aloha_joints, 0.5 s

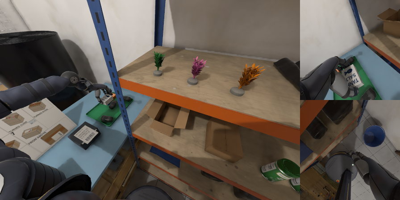R joints 55 124 -124 124 117 -31 52, 91 -381 811, 3 88 -47, 6 -47 -88, 30, tips 56 104 74, 27 144 97, 4 153 102, -18 145 97, -40 122 85. L joints 91 87 -97 99 99 -47 0, 508 440 959, -3 -17 -99, -98 19 0, 60, tips 16 -8 124, 21 -83 125, 4 -83 125, -13 -82 122, -28 -79 109. Torso joints 682. Base. Head 17 43. Camera 130 25 1399, 70 22 -68, 30 -96 0
[1.593, 1.515, -1.698, 1.729, 1.722, -0.814, 0.006, 0.62, 0.016, -0.008, 0.124, 0.021, -0.083, 0.125, 0.004, -0.083, 0.125, -0.013, -0.082, 0.122, -0.028, -0.079, 0.109, 0.964, 2.164, -2.158, 2.159, 2.037, -0.539, 0.899, 0.31, 0.056, 0.104, 0.074, 0.027, 0.144, 0.097, 0.004, 0.153, 0.102, -0.018, 0.145, 0.097, -0.040, 0.122, 0.085, 0.682, 0.000, 0.000, 0.000, 0.300, 0.749]

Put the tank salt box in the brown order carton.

[1.666, 1.811, -1.600, 1.939, 1.814, -1.015, -0.125, 0.47, 0.016, -0.032, 0.122, 0.021, -0.070, 0.124, 0.004, -0.075, 0.124, -0.012, -0.078, 0.121, -0.028, -0.079, 0.109, 0.966, 2.161, -2.161, 2.157, 2.037, -0.536, 0.898, 0.31, 0.056, 0.104, 0.075, 0.027, 0.144, 0.097, 0.004, 0.153, 0.102, -0.018, 0.145, 0.097, -0.040, 0.122, 0.085, 0.683, 0.000, 0.000, 0.000, 0.298, 0.749]
